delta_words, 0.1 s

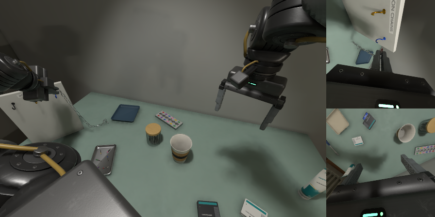R 211 257 296, 0 100 0, -77 0 64, 110. L -431 295 486, -11 69 71, -12 -72 68, 5. Base. Camera 581, 0 62 78, 100 0 0

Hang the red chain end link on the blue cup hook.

R right 1 down 1 away 2 tipaway 0 L left 6 down 4 away 11 tipaway 0 close 1 B500500500
